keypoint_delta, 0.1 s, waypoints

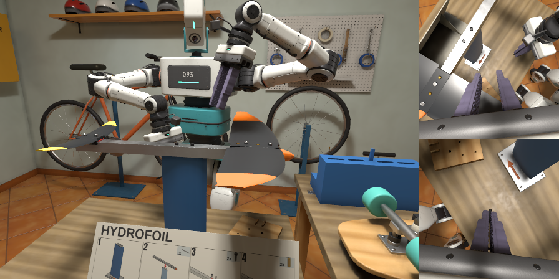R -126 374 842, 22 97 -10, -75 10 -65, 4. L 24 102 749, -32 94 -9, -50 -8 86, 30. Base. Camera 588, 0 27 96, 100 -1 0

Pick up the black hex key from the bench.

R451397506540481473541489493 L464501526507497533442485520 B499500500
